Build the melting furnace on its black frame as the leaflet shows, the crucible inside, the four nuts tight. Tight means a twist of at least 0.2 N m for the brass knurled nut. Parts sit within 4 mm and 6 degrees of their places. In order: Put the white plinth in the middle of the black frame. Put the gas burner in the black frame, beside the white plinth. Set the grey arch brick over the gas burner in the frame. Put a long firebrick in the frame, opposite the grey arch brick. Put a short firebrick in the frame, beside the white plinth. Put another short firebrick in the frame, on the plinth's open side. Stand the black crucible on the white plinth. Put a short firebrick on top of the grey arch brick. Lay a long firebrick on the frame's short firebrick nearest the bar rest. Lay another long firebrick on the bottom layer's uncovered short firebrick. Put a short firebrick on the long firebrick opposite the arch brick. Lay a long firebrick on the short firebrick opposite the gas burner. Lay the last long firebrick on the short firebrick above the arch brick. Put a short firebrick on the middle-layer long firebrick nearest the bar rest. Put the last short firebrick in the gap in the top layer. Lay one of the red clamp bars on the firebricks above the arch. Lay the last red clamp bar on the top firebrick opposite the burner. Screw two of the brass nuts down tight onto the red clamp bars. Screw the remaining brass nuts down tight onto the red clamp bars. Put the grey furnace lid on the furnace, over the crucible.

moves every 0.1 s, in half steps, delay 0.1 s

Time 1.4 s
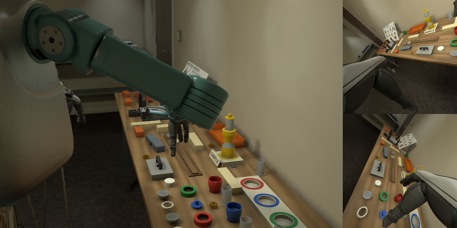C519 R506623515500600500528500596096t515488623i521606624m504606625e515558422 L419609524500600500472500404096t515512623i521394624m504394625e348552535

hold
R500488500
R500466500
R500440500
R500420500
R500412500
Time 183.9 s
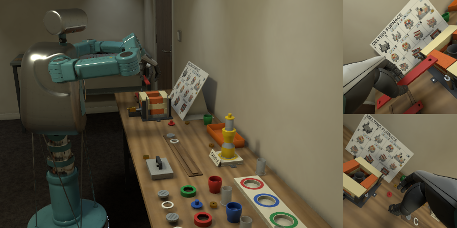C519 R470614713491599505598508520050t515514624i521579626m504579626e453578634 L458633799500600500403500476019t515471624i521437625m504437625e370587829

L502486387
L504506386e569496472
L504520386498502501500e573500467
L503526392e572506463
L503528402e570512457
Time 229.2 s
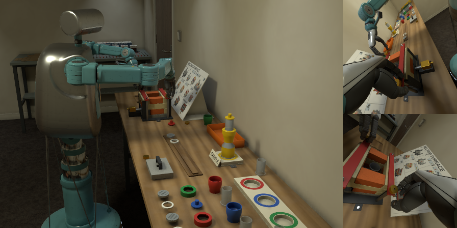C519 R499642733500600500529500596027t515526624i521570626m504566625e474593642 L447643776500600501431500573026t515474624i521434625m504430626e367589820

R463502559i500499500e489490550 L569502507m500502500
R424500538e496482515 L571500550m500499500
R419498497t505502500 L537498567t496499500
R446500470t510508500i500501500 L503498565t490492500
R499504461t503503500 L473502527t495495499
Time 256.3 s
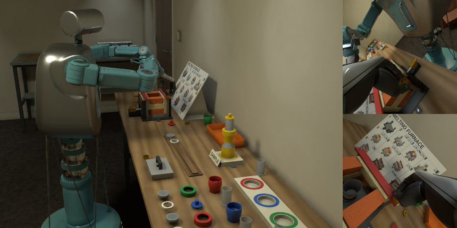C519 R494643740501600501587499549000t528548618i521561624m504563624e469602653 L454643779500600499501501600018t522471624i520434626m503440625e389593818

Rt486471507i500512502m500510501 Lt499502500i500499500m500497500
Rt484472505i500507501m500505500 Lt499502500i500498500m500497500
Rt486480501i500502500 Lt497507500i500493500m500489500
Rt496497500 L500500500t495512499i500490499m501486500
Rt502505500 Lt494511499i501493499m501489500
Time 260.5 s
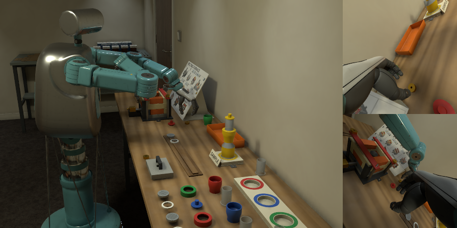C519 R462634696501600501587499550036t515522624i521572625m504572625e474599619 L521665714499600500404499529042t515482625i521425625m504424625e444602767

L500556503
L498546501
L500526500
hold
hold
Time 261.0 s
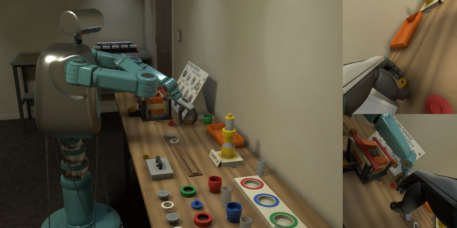C519 R462634696501600501587499550036t515522624i521572625m504572625e474599619 L521676715500600500404500529043t516482625i521425625m504424625e443607765

hold
Lt500494500i500504501m500504501
hold
Li500504500m500505500
L500500500t500495500i500506500m500506500
Lt499495500i500507500m500506500
Lt499495500m500505500
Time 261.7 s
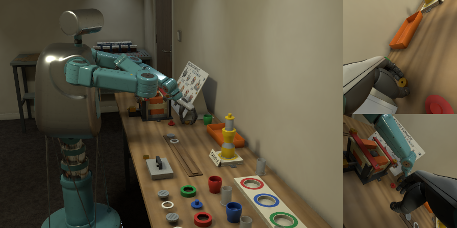C519 R462634696501600501587499550036t515522624i521572625m504572625e474599619 L521676715501600500404500529030t516476625i521431626m504431626e443607765

Lt500495500i500506500m500506500
Lt500494500i500507500m500506500
Lt500499500i500502500m500506500
Lt500500499m500503499
Lt501493498i499505498m500501499
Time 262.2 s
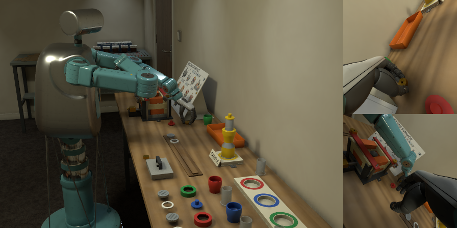C519 R462634696501600501587499550036t515522624i521572625m504572625e474599619 L521676715501600500404500529021t515473625i522436626m504438626e443606765

Lt501487497i499508498m500501499
R500498500 L500498500t501489498i500507498
R500496500 L500492500m500502499
R500490500 L500484500
R499484498 L500472500i499507498
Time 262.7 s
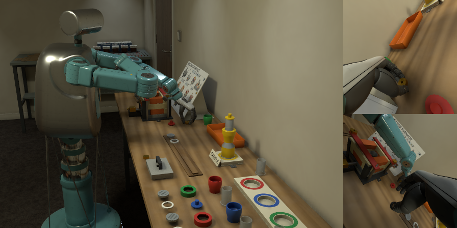C519 R462633696501600501587499550036t515522624i521572625m504572625e474598619 L521675715501600500404500529019t515472625i522437626m504438626e443606766

R499480498 L494456505t501490498
R500478500e503476500 L484436512
R500482500e503474500 L475420523
Re502484499 L465414530
L459414532t501489497i499508498m500503499
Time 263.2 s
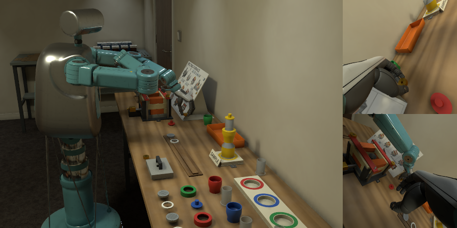C519 R462629696501600501587499550036t515522624i521572625m504572625e475593619 L517659718501600500404501529019t515472625i521437626m504438625e441596777

L456416534t501488497
L453420537e469450557
L449424542i500509497e464450556
L449432542
L452442540
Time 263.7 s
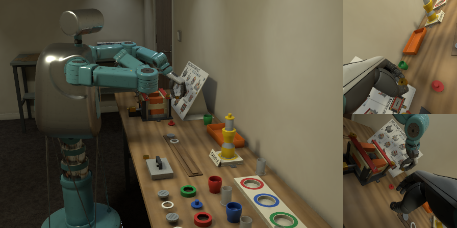C519 R462629695501600501587499550036t515522624i521572625m504572625e474593619 L505638728501600500404501529019t515472625i521437626m504438625e432584792

L459454532
L469466525
L480478517
L490490507
hold
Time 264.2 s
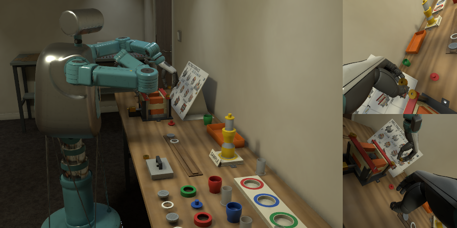C519 R462629695501600501587499550036t515522624i521572625m504572625e474593619 L497629735501600500404501529019t515472625i522437626m504438625e426581798

hold
hold
B500507500
B500520500
R499500506 B500535501
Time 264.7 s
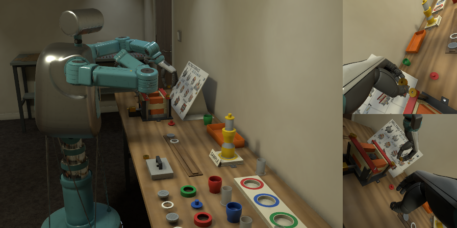C519 R462629698501600501587499550036t515522624i521572625m504572625e474593622 L496628737500600501404500529019t515472625i522437626m504438625e425581802

B500547501
B500555501
B500559501
B500558501
B500553501
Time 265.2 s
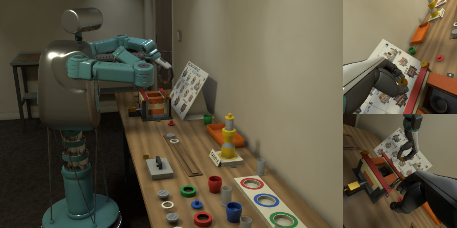C519 R455629729501600501586499550036t515522624i521572625m504572625e467593652 L489629768501600500404500529019t515472625i522437626m504438625e418581831

B500545501
B500534500
B500520500
hold
hold
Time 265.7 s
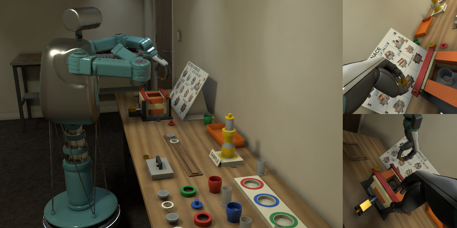C519 R451629745501600500586499550036t515522624i521572625m504572625e464593668 L485629784501600500404501529019t515472625i522437626m504438625e414581847

hold
hold
hold
hold
hold
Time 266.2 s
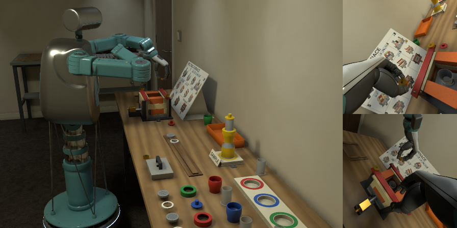C519 R451629744501600501586499550036t515522624i521572625m504572625e464593667 L485629783501600500404500529019t515472625i522437626m504438625e414581846

R514502482t500496500i500504500m500504500
R529502462500498500500
R545504440
R556506425500496500500
R565506416
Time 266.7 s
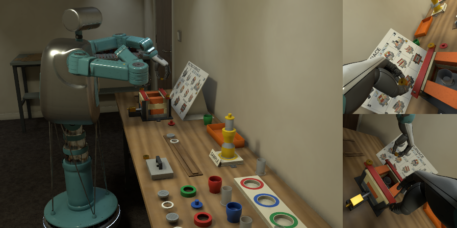C519 R460630733501600501586499552043t515518624i521576625m504576625e460595650 L485629783501600500404500529019t515472625i522437626m504438625e414581846

R567506412500496500500
R569506411
R569506411500496500500e435490407
R569506411e436486423
R569506411500496500500
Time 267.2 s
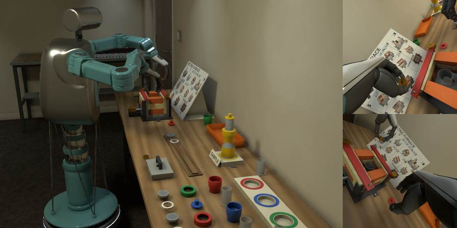C519 R478631709501600501584499555043t515518624i521576625m504576625e444593624 L485629783501600500404500529019t515472625i522437626m504438625e414581846

R566508410
R566508410499496498500
R559510408499496498500
R550514402498496501500
R534518397498496501500
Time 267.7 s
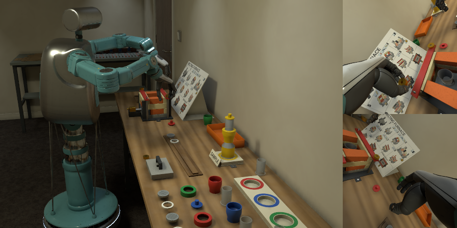C519 R494634685500600501582499557043t515518624i521576625m504576625e431592613 L485629783501600500404500529019t515472625i522437626m504438625e414581846

R517522394499494498500
R499526392499494498500
R483532394500496500500
R469534399500496500500
R461536402498494501500
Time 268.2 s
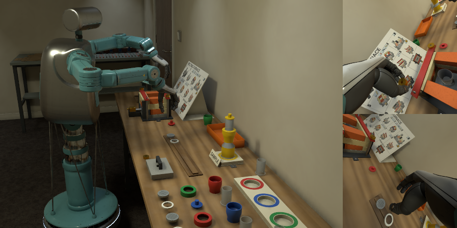C519 R493641657501600501579499561043t515518624i521576625m504576625e414588604 L485629783501600500404500529019t515472625i522437626m504438625e414581846

R460536403498494501500
R458536402500494500500
R458534402500494500500e446486490
R458536402e455496493
R460536403498494501500e465496496
